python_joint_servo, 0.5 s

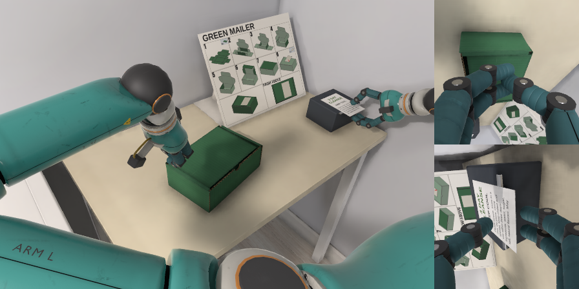R joints 86 88 -76 100 -123 17 40, 673 -320 83, 77 30 -56, -53 -20 -83, 30, tips 0 -24 145, 12 23 147, -12 23 147. L joints 107 101 -68 131 -88 68 98, 474 265 182, 41 -15 -90, 73 65 22, 0, tips 0 3 143, 12 0 145, -12 0 145. Torso joints 386. Base. Camera -22 301 617, 75 -19 -64, -24 -97 2
right.servo_j([1.505, 1.528, -1.324, 1.740, -2.140, 0.303, 0.701])
right.gripper.move(0.030)
right.move_thumb(0.000, -0.024, 0.145)
right.move_index(0.012, 0.023, 0.147)
right.move_middle(-0.012, 0.023, 0.147)
left.servo_j([1.872, 1.771, -1.187, 2.285, -1.538, 1.181, 1.713])
left.gripper.move(0.000)
left.move_thumb(0.000, 0.003, 0.143)
left.move_index(0.012, 0.000, 0.145)
left.move_middle(-0.012, 0.000, 0.145)
torso.move(0.386)
base.move(0.000, 0.000, 0.000)

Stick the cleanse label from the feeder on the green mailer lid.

right.servo_j([1.502, 1.506, -1.322, 1.718, -2.143, 0.303, 0.698])
right.gripper.move(0.022)
right.move_thumb(0.000, -0.020, 0.145)
right.move_index(0.012, 0.018, 0.147)
right.move_middle(-0.012, 0.017, 0.147)
left.move_thumb(0.000, -0.021, 0.126)
left.move_index(0.012, 0.021, 0.132)
left.move_middle(-0.012, 0.021, 0.132)
base.move(0.000, 0.000, -0.001)
